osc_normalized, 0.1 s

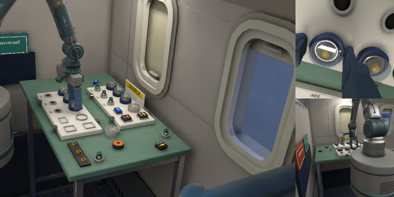R 441 20 40, 0 0 -100, -4 100 0, 63. Base. Camera -18 -1403 755, 47 78 -41, 88 -47 9

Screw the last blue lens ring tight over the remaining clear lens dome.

[-0.036, -0.021, 0.000, 0.006, -0.004, 0.336, -0.41, 0.000, 0.000, 0.000]
